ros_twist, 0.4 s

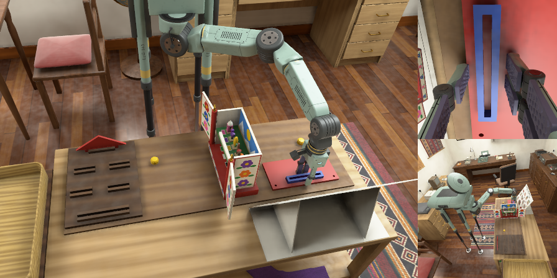R 744 401 778, 0 0 -100, -100 -6 0, 42. Base. Camera 1439 -100 1782, -66 14 -74, 15 99 5

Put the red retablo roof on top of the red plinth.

twist: {linear: {x: 0.000, y: 0.000, z: -0.001}, angular: {x: 0.00, y: 0.00, z: 0.00}}
gripper: {position: 0.000}
cmd_vel: {linear: {x: 0.000, y: 0.000}, angular: {z: 0.000}}
